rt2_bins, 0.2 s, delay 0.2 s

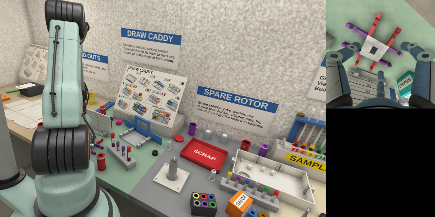R 275 297 892, 1 0 -100, -1 100 0, 102, tips 0 -59 147, 51 29 147, -51 29 147. Base. Camera -235 -369 1474, 81 38 -44, 46 -89 8

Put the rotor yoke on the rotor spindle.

0 130 126 125 128 128 128 72 128 128 128 128 128 128 128 128 128 128 128 128
